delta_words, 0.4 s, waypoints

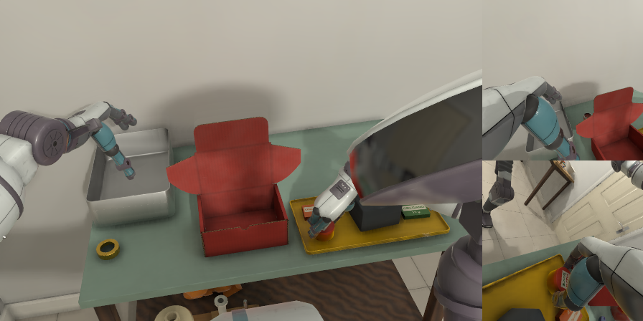R 153 849 833, -20 95 25, -79 0 -62, 31, tips 21 22 153, 22 92 155, 9 55 83. L -285 544 807, 40 86 32, 14 29 -95, 119, tips 21 14 152, 30 -130 154, 6 -130 154. Base. Camera 883, -4 60 80, 100 7 0

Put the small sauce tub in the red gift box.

R right 1 up 15 near 1 tipaway 0 close 15t501519497i502482497m500501496 L right 0t500500500i500500500m500500500 B500500500
